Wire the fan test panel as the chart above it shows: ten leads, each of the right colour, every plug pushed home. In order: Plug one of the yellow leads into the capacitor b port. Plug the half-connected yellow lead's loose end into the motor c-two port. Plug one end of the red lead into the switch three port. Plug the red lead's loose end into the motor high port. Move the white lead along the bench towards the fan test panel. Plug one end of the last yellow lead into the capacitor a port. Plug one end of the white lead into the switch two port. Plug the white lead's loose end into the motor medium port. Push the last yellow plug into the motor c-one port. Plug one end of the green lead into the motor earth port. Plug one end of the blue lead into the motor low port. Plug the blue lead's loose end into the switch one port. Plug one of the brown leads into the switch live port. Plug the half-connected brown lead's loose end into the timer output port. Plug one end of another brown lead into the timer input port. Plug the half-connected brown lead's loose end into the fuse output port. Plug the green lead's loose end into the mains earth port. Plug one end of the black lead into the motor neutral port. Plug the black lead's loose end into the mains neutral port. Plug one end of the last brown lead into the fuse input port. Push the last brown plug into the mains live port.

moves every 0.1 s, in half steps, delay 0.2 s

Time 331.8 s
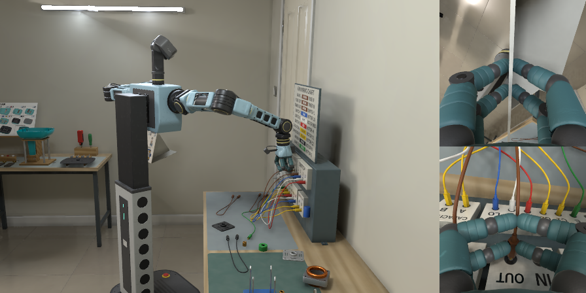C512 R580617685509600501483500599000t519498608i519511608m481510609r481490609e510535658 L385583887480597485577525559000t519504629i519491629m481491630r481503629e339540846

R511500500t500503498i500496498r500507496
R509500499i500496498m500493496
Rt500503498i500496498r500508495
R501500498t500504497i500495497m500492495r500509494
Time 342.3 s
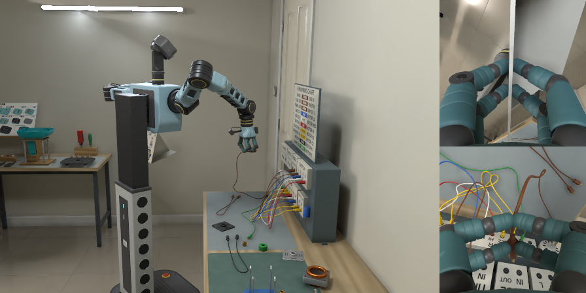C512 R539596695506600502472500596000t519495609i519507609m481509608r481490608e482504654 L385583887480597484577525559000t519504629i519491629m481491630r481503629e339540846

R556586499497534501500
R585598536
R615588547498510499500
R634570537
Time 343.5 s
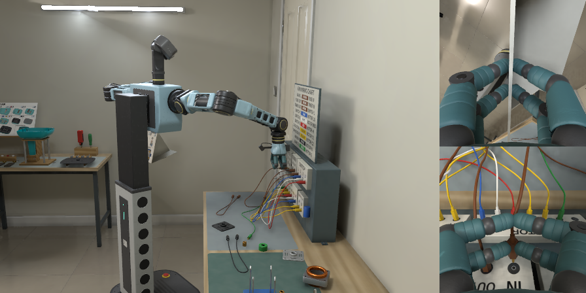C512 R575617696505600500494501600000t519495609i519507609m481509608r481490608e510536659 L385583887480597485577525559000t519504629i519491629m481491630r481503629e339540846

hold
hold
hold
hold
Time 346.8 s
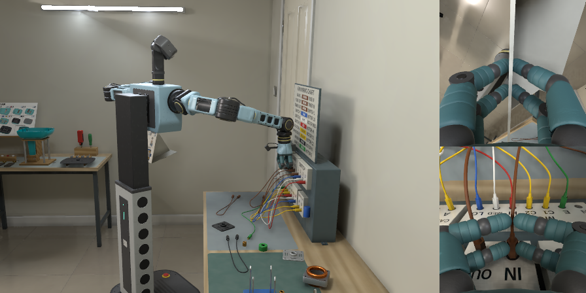C512 R582617696506600500496500600009t519487609i519512608m481513608r481487608e513542661 L386583887480597484577525559000t519504629i519491629m481491630r481503629e339540846

R421454494t500495500i500506500m500506500r500494500
R379462491t500493500i500507500m500507500r500493500e435380467
R352476496502496501500e421378471
R345500515501482503500i500504500m500504500
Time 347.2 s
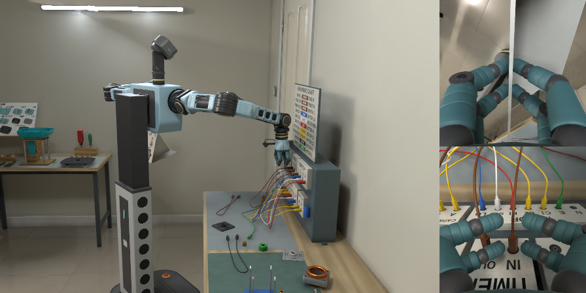C512 R575611696507600500496500600021t519481609i519519609m481519609r481481609e508529657 L386583887480597485577525559000t519504629i519491629m481491630r481503629e339540846

R355524540501466503500
R382544565501448503500
R411558584501436503500
R438568597501428503500
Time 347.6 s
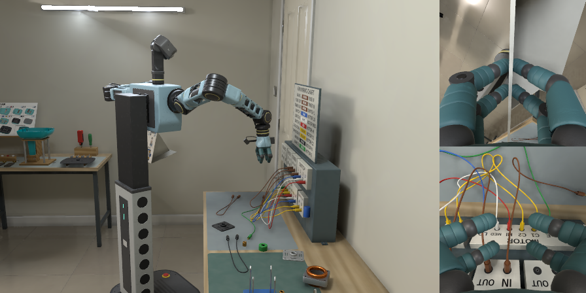C512 R552610699508600500485501599031t519477609i519523609m481524609r481477609e499517655 L385583887480597485577525559000t519504629i519491629m481491630r481503629e339540846

R457572604501424503500
R471574607502422501500
R481574608503422499500
R489576609504422500500
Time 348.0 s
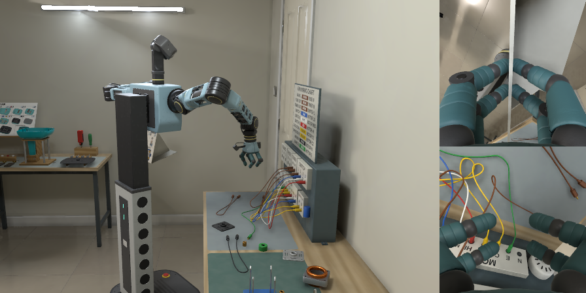C512 R543621714506600503448501586031t519477609i519524609m481524609r481476609e507529657 L385583887480597485577525559000t519504629i519491629m481491630r481503629e339540846

R493578611503424499500
R499582611503424499500
R507588607503426499500
R521598599503434499500
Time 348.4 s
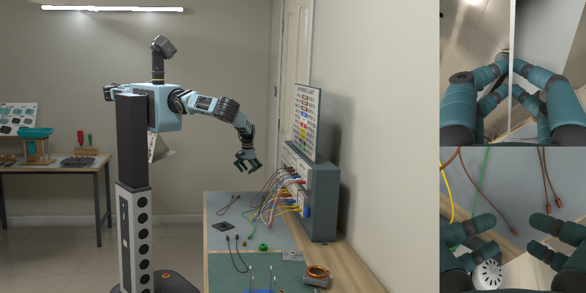C512 R541634732503600506417499556031t519477609i519524609m481524609r481476609e514552664 L385583887480597485577525559000t519504629i519491629m481491630r481503629e339540846

R537608584503444499500
R559612558501462496500
R574608532
R574586513
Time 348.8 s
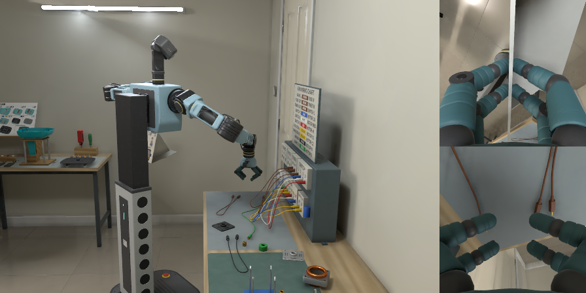C512 R545649748500600508403498524031t519477609i519524609m481524609r481476609e517571678 L385583887480597485577525559000t519504629i519491629m481491630r481503629e339540846

R563564502
R541536498
R523518496 Lt499482489r501467473
hold
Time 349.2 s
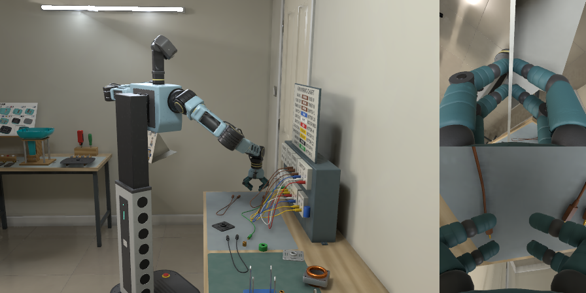C512 R555663751500600508402499517031t519477609i519524609m481524609r481476609e518578688 L385583887480597485577525559000t519504629i519491629m481491630r481503629e339540846

hold
hold
hold
hold
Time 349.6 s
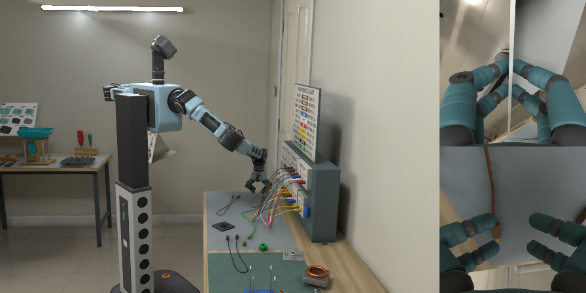C512 R557664751501600508402500518031t519477609i519524609m481524609r481476609e518579688 L385583887480597484577525559000t518504629i519491629m481491630r481503629e339540846

R503508497t500505500i500495500m500495500r500505500
R508516496
R510524495t500505500i500495500m500495500r500505500
R508526495t500505500i500495500m500495500r500505500
R510526497t500501499i500499499m500498499r500502499
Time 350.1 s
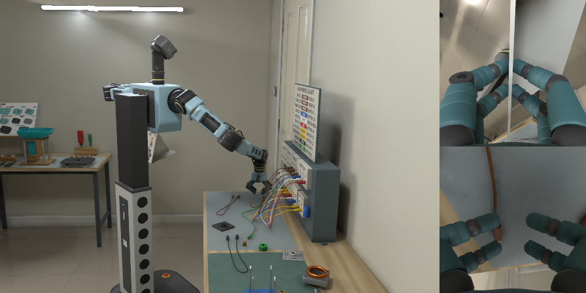C512 R558667751501600508402500518022t519481609i519519609m481520609r481481609e517579690 L385583887480597484577525559000t518504629i519491629m481491630r481503629e339540846

R511524498t500503498i500495497m500495497r500505497
R518518498t500501499i500498499m500498499r500502499
R522514499t500504499i500495498m500495498r500505498
R523512500t500505497i500493496m500493496r500507496
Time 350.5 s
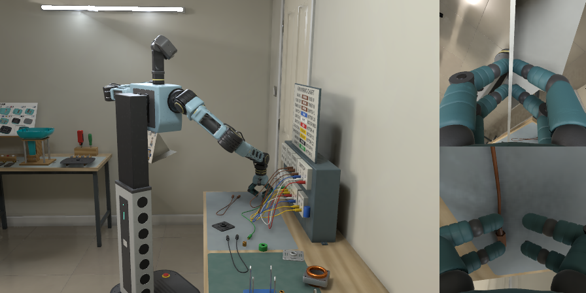C512 R560671751501600508402500518015t519484608i519516607m481515607r481485607e517581693 L385583887480597484577525559000t518504629i519491629m481491630r481503629e339540846

R519516501t500500501i500500501m500499501r500501501
R513518499i500502503m500503503r500497503
R505518498t500497503i500504504
R501512496m500503502
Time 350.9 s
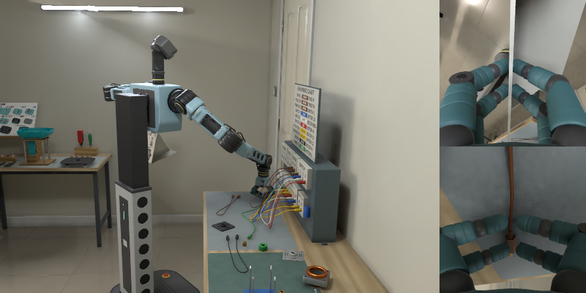C512 R564673751501600508402500518011t519486608i519513607m481513607r481488607e517582696 L385583887480597484577525559000t518504629i519491629m481491630r481503629e339540846

Rt500504501i500496501m500496501r500504501
Rt500505500m500495500r500505500
Rt500505500i500495500m500495500r500505500
Rt500505500i500495500
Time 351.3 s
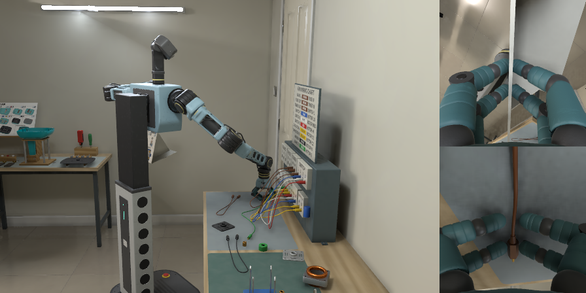C512 R564674751501600508402500518008t519488609i519512609m481512609r481488609e517583697 L385583887480597484577525559000t518504629i519491629m481491630r481503629e339540846

Rt500505500i500495500m500500499r500500499
Rt500505500i500495500
Rt500505500i500495500
Rt500506500i500494500
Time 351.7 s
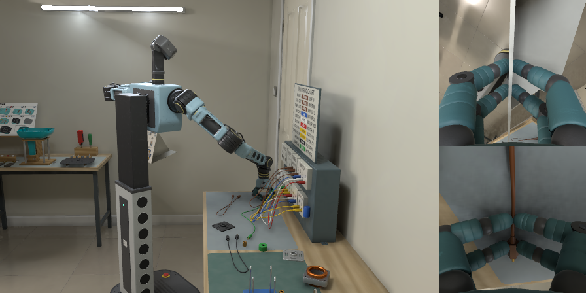C512 R564674751501600508402500518000t519493610i519508610m481512609r481488609e517583697 L385583887480597484577525559000t518504629i519491629m481491630r481503629e339540846

Rt500502498i500497498m500497499r500503499
Rt500503496i500494495m500494497r500506497
Rt500504496i500494495
hold
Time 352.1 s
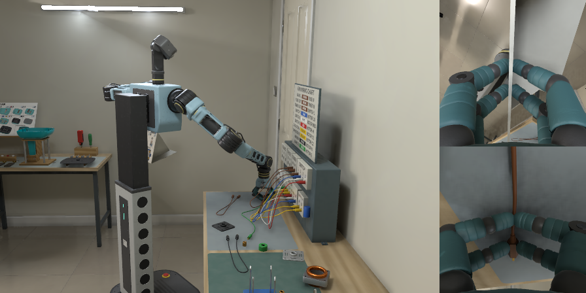C512 R564674751501600508402500518000t519494610i519507610m481510608r481490608e517583697 L385583887480597484577525559000t518504629i519491629m481491630r481503629e339540846

Ri500494496
Ri500493496m500495497r500505497
Rt500505496i500493495m500494497r500506497
Ri500492494m500493496r500506496
Rt500506496r500507496
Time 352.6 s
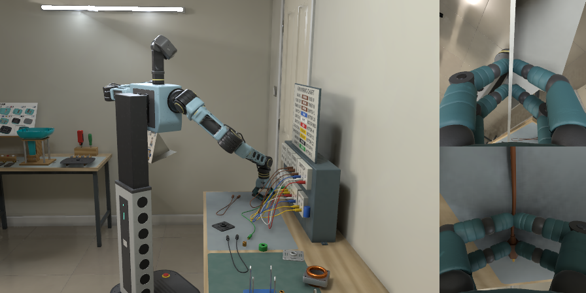C512 R564674751501600508402500518000t519494609i519507609m481510608r481490608e517583697 L385583887480597484577525559000t518504629i519491629m481491630r481503629e339540846

R494498498i500491493m500492495
R484490496r500508495
R475468497t500507495i500490493m500491494r500509494
R472434496
R463398495
R447372493
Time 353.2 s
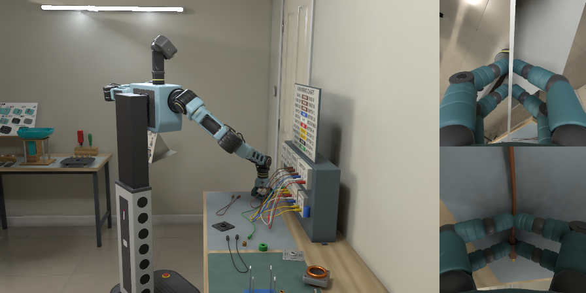C512 R562672751502600508402500518000t519495609i519507609m481510609r481490609e517581693 L385583887480597484577525559000t518504629i519491629m481491630r481503629e339540846

R433358484499508502500
R426358470499522502500
R430368448499540502500
R442384427499560504500 Lt501482489
